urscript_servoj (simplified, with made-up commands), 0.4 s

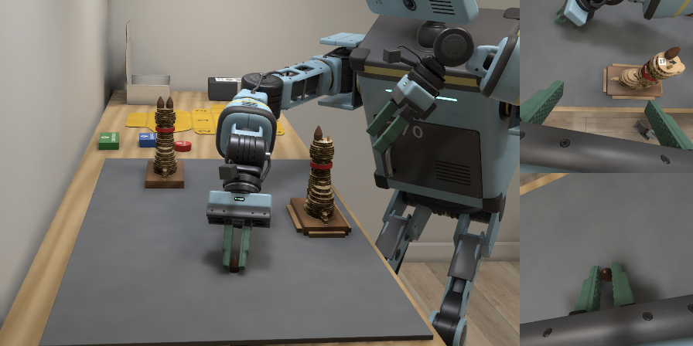R joints 118 11 -98 45 -92 39 7, 798 -77 27, 58 33 -74, 49 -87 0, 16. L joints 127 36 -72 108 -88 74 15, 529 49 219, 29 -50 -82, -86 -50 0, 110. Torso joints 327. Base. Camera 1667 524 515, -80 -52 -30, -55 83 4
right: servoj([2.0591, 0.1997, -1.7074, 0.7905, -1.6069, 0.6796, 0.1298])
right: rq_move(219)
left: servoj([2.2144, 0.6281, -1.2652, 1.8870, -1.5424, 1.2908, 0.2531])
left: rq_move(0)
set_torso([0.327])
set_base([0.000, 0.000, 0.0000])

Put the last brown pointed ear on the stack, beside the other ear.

right: servoj([2.1030, 0.3039, -1.6431, 0.9606, -1.5238, 0.7505, -0.0427])
right: rq_move(236)
left: servoj([2.2148, 0.6273, -1.2654, 1.8871, -1.5427, 1.2910, 0.2541])
set_base([0.000, 0.000, -0.0001])
